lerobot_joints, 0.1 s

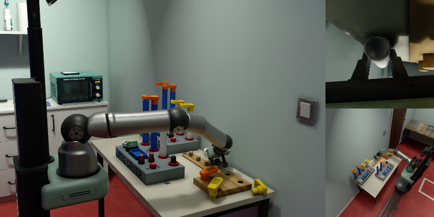R joints 17 83 40 51 16 40 -106, 793 151 24, 30 72 -63, -95 24 -18, 32. Torso joints 517. Base. Camera -239 -1198 662, 46 86 -22, 89 -47 2
{"j1.pos": 16.9, "j2.pos": 82.9, "j3.pos": 40.5, "j4.pos": 50.9, "j5.pos": 15.7, "j6.pos": 40.3, "j7.pos": -106.1, "grip.pos": 29, "t1.pos": 516.5, "forward.pos": 0.0, "left.pos": 0.0, "turn_left.pos": 0.0}

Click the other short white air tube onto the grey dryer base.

{"j1.pos": 17.1, "j2.pos": 80.0, "j3.pos": 38.9, "j4.pos": 53.2, "j5.pos": 15.6, "j6.pos": 40.6, "j7.pos": -103.1, "grip.pos": 20, "t1.pos": 516.7, "forward.pos": 0.0, "left.pos": 0.2, "turn_left.pos": 0.0}
